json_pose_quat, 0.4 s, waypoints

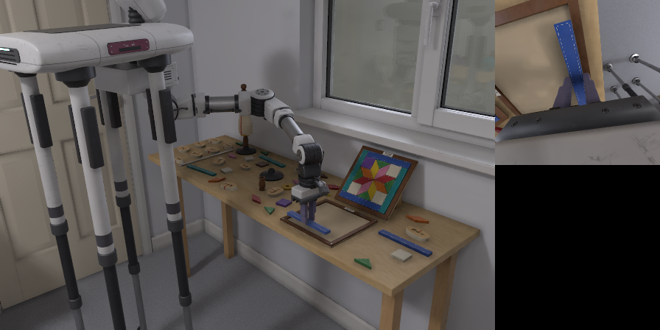R 343 -562 46, 0 1 -100, -98 19 0, 23. Base. Camera -738 -1277 741, 69 62 -36, 66 -75 -4
{"arm": {"position": [0.343, -0.562, 0.046], "rotation": [0.002, -0.638, 0.770, 0.004], "gripper": 0.023}, "base": [0.000, 0.000, 0.000]}

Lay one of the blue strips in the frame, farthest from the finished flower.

{"arm": {"position": [0.345, -0.561, 0.039], "gripper": 0.019}}
